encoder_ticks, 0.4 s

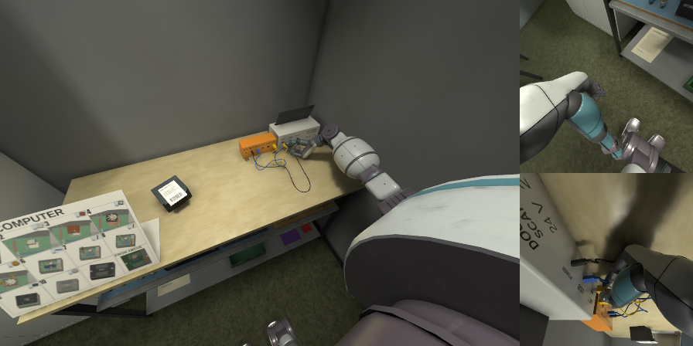R joints 28 46 2 71 88 -68 124, 728 -570 845, 79 60 -10, -18 8 -98, 0, tips 21 43 153, 25 71 155, 9 56 80. L joints -36 14 -1 132 -1 -75 77, 138 238 651, -18 -44 -88, -40 -79 47, 119, tips 21 14 152, 30 -130 154, 6 -130 154. Torso joints 524. Base. Head -31 49. Camera 149 -40 1496, 56 -33 -76, -51 -86 0
2368,2569,2070,2850,3050,1276,3454,0,21,43,153,25,71,155,9,56,80,1639,2208,2032,3547,2041,1200,2924,119,21,14,152,30,-130,154,6,-130,154,524,0,0,2048,1699,2606

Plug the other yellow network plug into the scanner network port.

2376,2568,2066,2843,3048,1274,3453,0,22,49,152,25,65,153,9,56,80,1639,2208,2031,3547,2041,1200,2924,119,21,13,152,30,-130,154,6,-130,154,524,0,0,2048,1699,2606
